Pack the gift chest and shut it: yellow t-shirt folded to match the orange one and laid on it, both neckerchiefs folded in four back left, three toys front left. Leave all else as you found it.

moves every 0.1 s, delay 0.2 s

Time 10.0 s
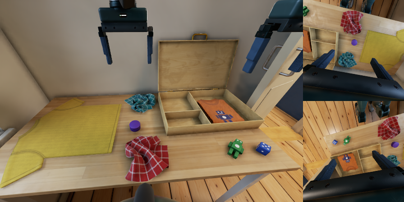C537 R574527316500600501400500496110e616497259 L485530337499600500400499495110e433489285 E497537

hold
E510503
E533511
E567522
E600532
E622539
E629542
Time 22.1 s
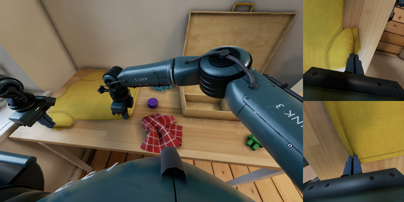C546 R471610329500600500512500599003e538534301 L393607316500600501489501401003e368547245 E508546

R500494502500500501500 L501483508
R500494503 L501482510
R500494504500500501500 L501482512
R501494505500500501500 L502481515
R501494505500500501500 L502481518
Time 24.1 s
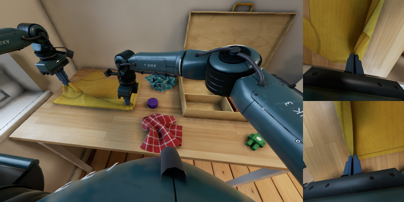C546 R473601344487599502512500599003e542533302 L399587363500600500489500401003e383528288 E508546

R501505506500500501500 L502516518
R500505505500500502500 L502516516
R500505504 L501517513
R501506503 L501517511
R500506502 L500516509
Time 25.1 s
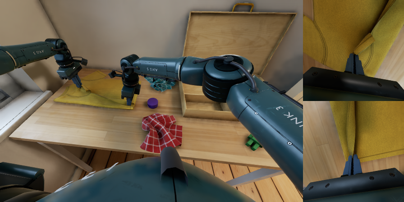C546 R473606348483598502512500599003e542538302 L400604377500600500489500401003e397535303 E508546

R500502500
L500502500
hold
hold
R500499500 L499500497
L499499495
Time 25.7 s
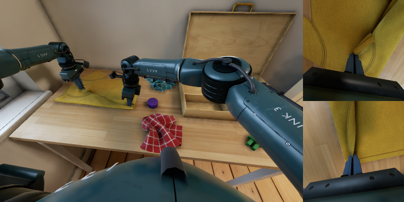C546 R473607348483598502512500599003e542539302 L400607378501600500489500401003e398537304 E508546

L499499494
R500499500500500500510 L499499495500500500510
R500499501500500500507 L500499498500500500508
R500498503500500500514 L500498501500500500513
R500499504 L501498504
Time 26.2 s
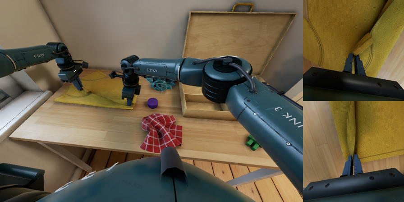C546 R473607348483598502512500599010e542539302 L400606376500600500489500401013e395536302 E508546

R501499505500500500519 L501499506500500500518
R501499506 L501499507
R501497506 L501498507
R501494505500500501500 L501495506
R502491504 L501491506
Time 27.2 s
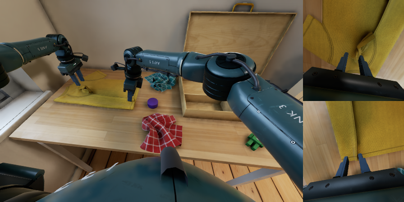C546 R475600352480598502512500599030e542537302 L401599381501600500489500401033e401535307 E508546

R505482502500500502500 L501483504
R504487501500500502500 L500487503
R502491501 L500491503
R501495501500500501500
R500499500 L500499500
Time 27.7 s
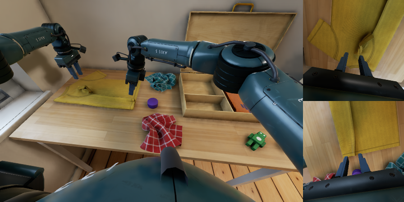C546 R478591354477597503512500599030e547532303 L401591384501600500489500401033e405532309 E508546

hold
hold
L499501498501493499500
R500500500 L499502495502486498500
L499503492502483497500
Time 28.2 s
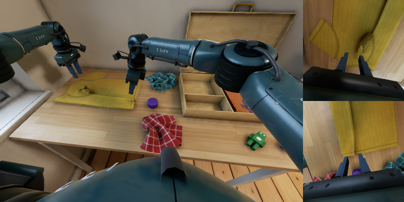C546 R478590354476597503512500599030e548531303 L401590384501600500489500401033e405532309 E508546

L499504489502483496500e479496483
L499505486502483496500e477495480
L499506483502483496500
L499507482502483496500
L498508482502483496500
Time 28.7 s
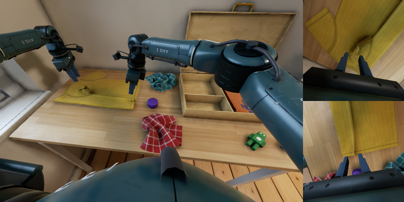C546 R478590354476597503512500599030e548531303 L400592378505600505520504402033e396530302 E508546

L499508483502483496500
L499508485502483496497
L499508488502483497500
L499508491502483497500
L499509493502486496500
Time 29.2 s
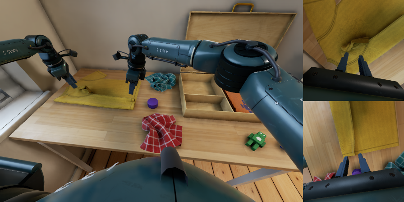C546 R478590354476597503512500599030e548531303 L399596370509599512550505414030e384531290 E508546

L499511495501488496500
L499513496501490496500
L499514497501490497500
L499514497501490497500
L500512498501490496500
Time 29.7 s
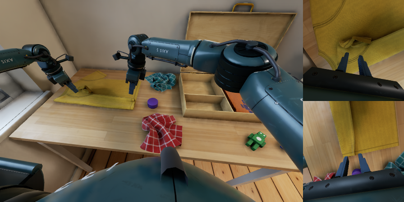C546 R478590354476597503512500599030e548531303 L399602366512598517569504428030e380534285 E508546

L499510498501490496500
L499507499501490497500
L501504502501494498500
L503502504
L506501508500500500500
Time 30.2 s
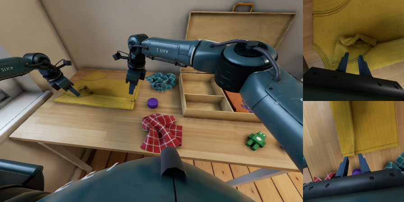C546 R478590354476597503512500599030e548531303 L399607366515597521581500442030e378536282 E508546

L508500511
L509500513e510495515
L510500514
L509500514
L509500513
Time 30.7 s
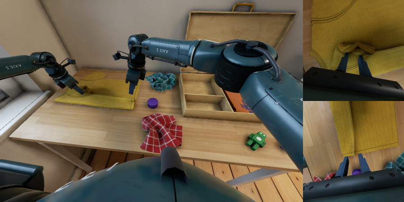C546 R478590354476597503512500599030e548531303 L402607371515597521582500442030e381535287 E508546

L509500513
L509501513
L509501514
L510500514
L510500514
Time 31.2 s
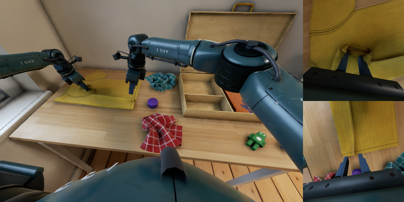C546 R478590354476597503512500599030e548531303 L407608378515597521582500442030e387535294 E508546

L509500514
L508501513
L508501512
L506500510
L504499508
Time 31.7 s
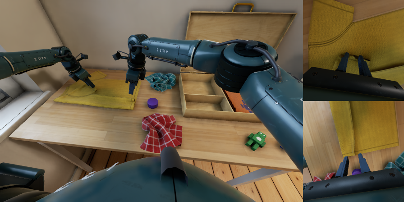C546 R478590354476597503512500599030e548531303 L412608385515597521582500442030e393536301 E508546

L502495506
L502490505
L501483504
L500478504
L501474504
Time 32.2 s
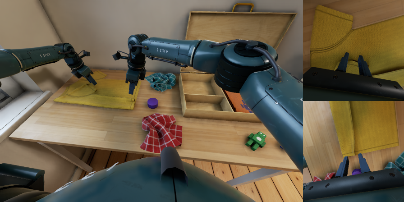C546 R478590354476597503512500599030e548531303 L414605389515597521582500442030e397536304 E508546

L501475503
L501480502
L500487501
L500494500
L500498500
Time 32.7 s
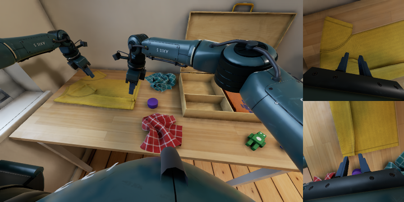C546 R478590354476597503512500599030e548531303 L414593390515597521582500442030e398532304 E508546

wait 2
B501501500
B508505503
B520512508
B533521513
B542526516
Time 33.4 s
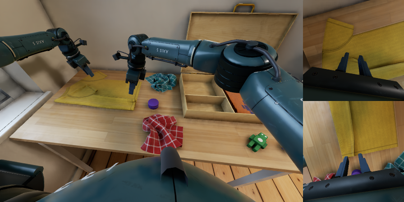C546 R478590354476597503512500599030e548532302 L414592390515597521582500442030e399531304 E508546

B544528517
B539524516
B529518512
B515509506
hold
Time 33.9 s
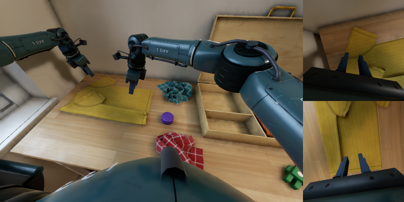C546 R478590353476597503512500599030e549531300 L414593390515597521582500442030e400531303 E508546

hold
hold
hold
hold
hold
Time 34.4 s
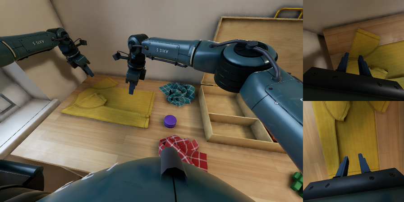C546 R478590354476597503512500599030e548531303 L414592390515597521582500442030e398531304 E508546

R502501501 L503501502503496499500
R504502503500501500500 L505502504507493497500
R507504506 L509503505508491496500
R510505508500501500500 L511503508508491497500
R514506510500501500500 L515504511508491497500
R516507512500502500500 L516505512509491497503
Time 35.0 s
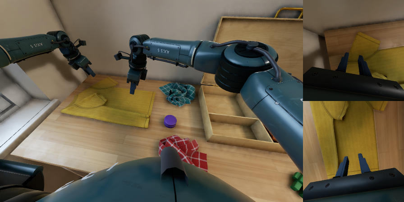C546 R479591355476597503513500599030e548532303 L416593392516594530586501449030e395531302 E508546

R517509513 L515506511509491496500
R517510513500501500500 L514506511508491497500
R518510514500501500500 L513507512505493498500
R519511514 L513508512503495498500
R518512513500501500500 L511509513502495498500
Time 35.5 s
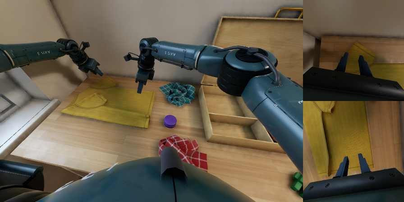C546 R488595361476597504515500599030e551535304 L424596397515587546594503465033e395532302 E508546

R516511512500501500500 L511509514502496499500
R514511511500501500500 L511510513502496499500
R511511509500501500500 L510510511502496499500
R508510506500502500500 L507510508501495499500
R505510504 L505510506501496499500
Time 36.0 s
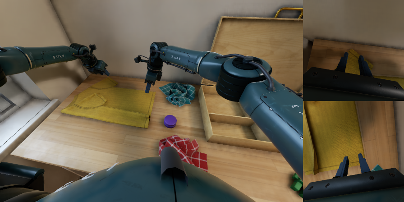C546 R497601368476597504517500599030e552540304 L431601404513585551596501473033e401535307 E508546

R503510502 L502510503501497499500
R500510501 L501510501
R500511500 L500509500
R500511500 L500509500
R500508500 L499508500
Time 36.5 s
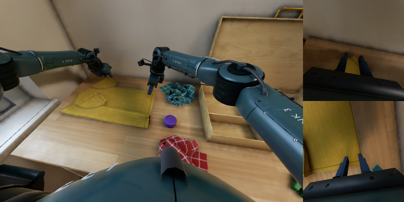C546 R499606370476597504518500598030e551543304 L433606407511584553598500479033e405537309 E508546

R500506500 L500506500
hold
hold
hold
L499501500
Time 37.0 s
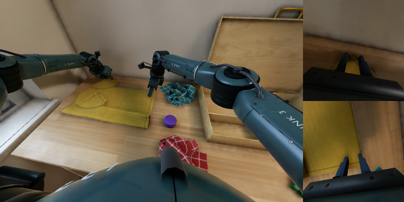C546 R499609370476597504518500598030e551545304 L433609407511584553598500479033e406539310 E508546

L499502500
hold
R500502500500500500496 L500503500500500500495
R499502499
R499502498500500499496 L499502500500500500490
L499502500
R500502498500500500496 L499502500500500501497
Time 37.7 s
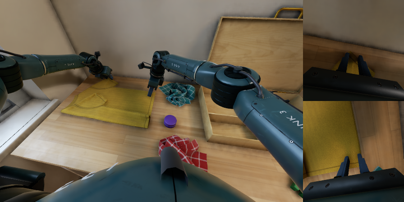C546 R499609370476597504518500598022e551545304 L433610407512584554598500479023e405539310 E508546

hold
R500502498500500500496 L500503500499500500495
hold
R500503498500500500496 L500502500500500500496
R499502497
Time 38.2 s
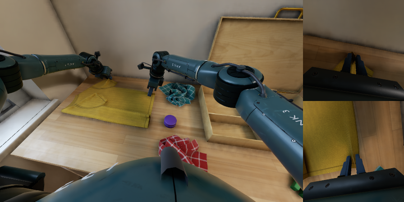C546 R499609369476597505518500598014e552545304 L433610407512584553598500479014e405539310 E508546

R499502497499500500495 L499502500500500500495
R500503498499500500495 L499502500499500500495
R500503498
hold
hold
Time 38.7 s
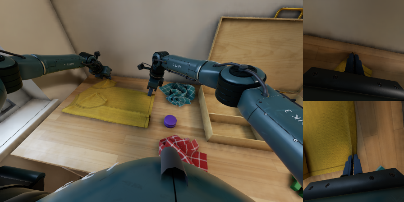C546 R499609368476597505518500598004e553544304 L433610407512584553598499479004e405539310 E508546

R500502499500500500490
hold
hold
L500499499
R500500499 L499495499
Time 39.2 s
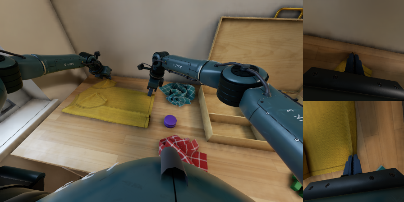C546 R499609367476597505518500598003e554544304 L433610407512584553598499479004e405539310 E508546

R500498499 L499491498
R500497499 L499488497501500500500
R499495499 L499486496
R499495498 L499485495
R500494497 L499484492501500500500
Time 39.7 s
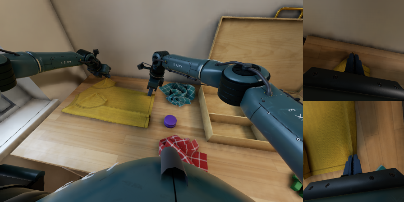C546 R499608367476597505518500598003e555543304 L432606405512584554598500479004e404537308 E508546

R500494497 L499483490e489486490
R500493497 L498482488502500499500e487486489
R499493496 L497482485
R499493495 L496482482502500500500
R498494493 L496482480502500500500
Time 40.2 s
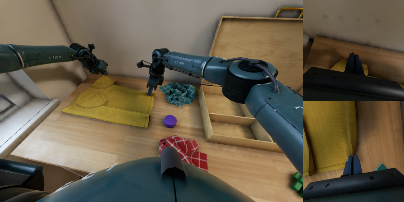C546 R499605365476597505518500598003e557541304 L432597401512582556598500479004e398531304 E508546

R499494493 L496483477503500499500
R499494493 L495484475503500499500
R498495492 L495486472503500499500
R498496491 L494488470503500499500
R499496491 L494492469504500499500
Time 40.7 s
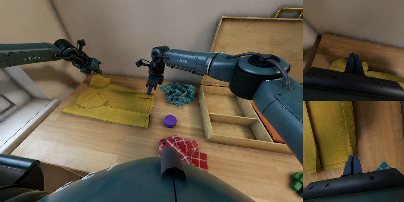C546 R498602362476597505518500598003e560538304 L429587389513579560598500479004e387527293 E508546

R498497490 L494494468504500499500
R498498490 L494497467504501499500
R498499490 L494499468504501499500
R498500491 L494503469504500499500
R498502491 L494506470504500499500
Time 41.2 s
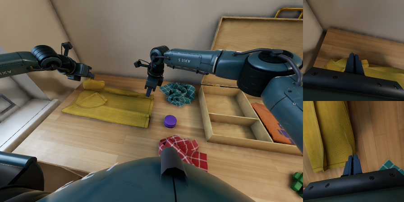C546 R497600357476597505518500598003e564536304 L426583372514574566598500479004e376531277 E508546

R498503491 L494509471503500499500
R499503492 L495510474503500499500
R499503493 L496513476503500499500
R499504494 L496515478503500499500
R499505494 L496516481502500499500
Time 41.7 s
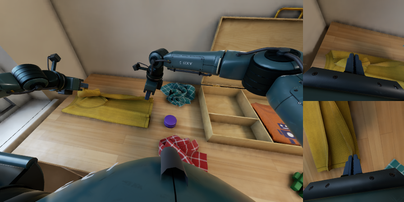C546 R496601352476597505518500598003e567535304 L422587357515568571598500479004e369540260 E508546

R499506495 L497516484
R499506496 L498516487501500500500
R499505497 L497516489502500500500
R500505498 L498515491
R500505498 L498515493
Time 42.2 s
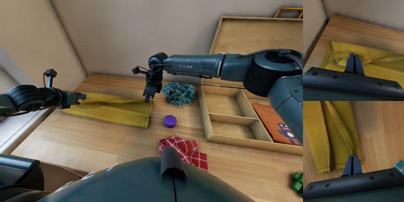C546 R495604350476597505518500598003e568536303 L421595348516566574598500479004e368545249 E508546

R500505499 L499513495
R499504499 L499512496
R499503499 L499511497501500500500
R500503499 L500509499e500497504
L500505499e500496503
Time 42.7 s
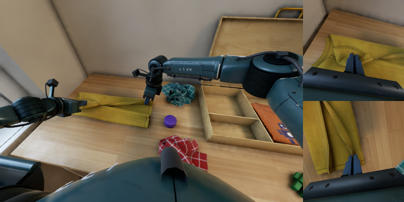C546 R495606349476597505518500598003e568537303 L420602345516565575598500479004e368546246 E508546

hold
hold
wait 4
L500500501
R500499501 L500498503
R500499502 L501495505
